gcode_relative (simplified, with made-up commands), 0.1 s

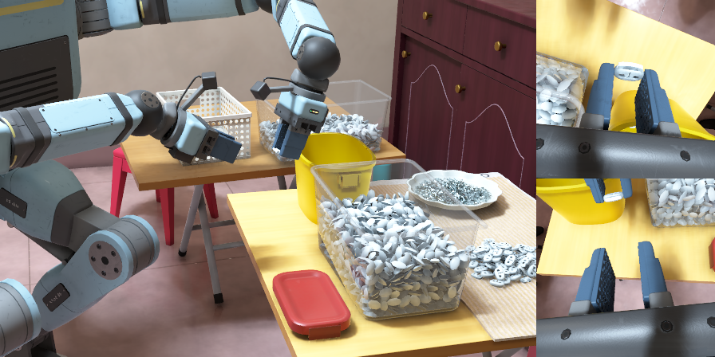R 577 75 204, 51 72 -47, 82 -58 0, 25. L 637 177 185, -19 -28 -94, -82 57 0, 23. Camera 1321 -970 671, -49 78 -38, 84 54 1

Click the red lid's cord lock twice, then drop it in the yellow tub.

T1 G91 G1 X-6.8 Y-9.8 Z3.0 A0.1 B-0.1 C-0.1 S54.4
T2 G91 G1 X1.2 Y22.2 Z-1.3 A2.1 B-1.7 C0.0 S12.1
